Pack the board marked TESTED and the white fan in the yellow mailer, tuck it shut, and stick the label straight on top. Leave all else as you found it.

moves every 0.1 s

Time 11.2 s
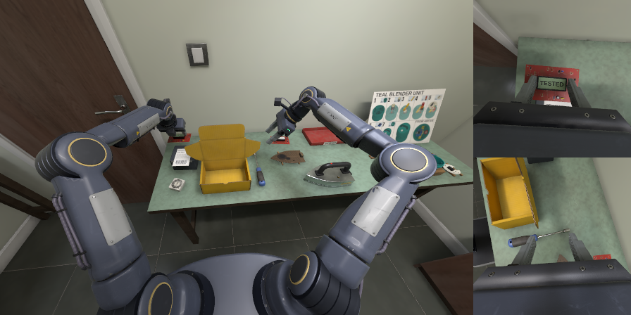C547 R534616387446584509505493600060e598574310 L426626405495588547600503506055e418560304

R490495482493486501500e495516516 L491477449497499500500
R491496483494488500500e493511514 L493483446497499499500
R495497489496492500500e494506509 L494489443497499499500
L495494442497500499500
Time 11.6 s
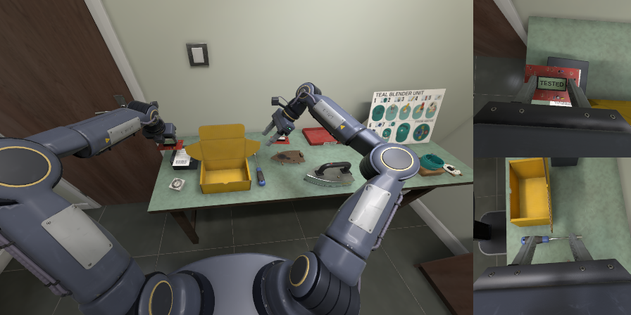C547 R531614382446584495490500599060e596578315 L423620383495590544600502508055e414548285

L500497442497500498500
L506499444497499498500
L520501450497499499500
L533504460497499499500
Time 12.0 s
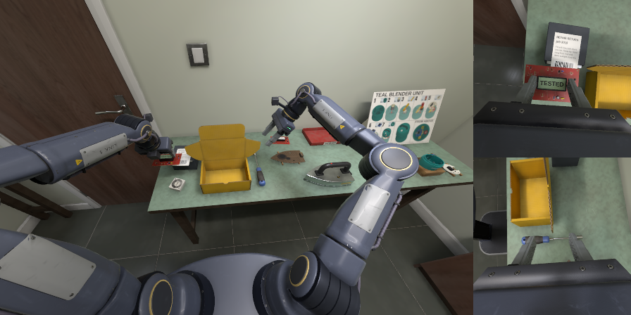C547 R531614382446584495490500599060e596578315 L428620361496591541600501509055e415540266

L545506475
L552507489
L556507500499500500500
L554507507
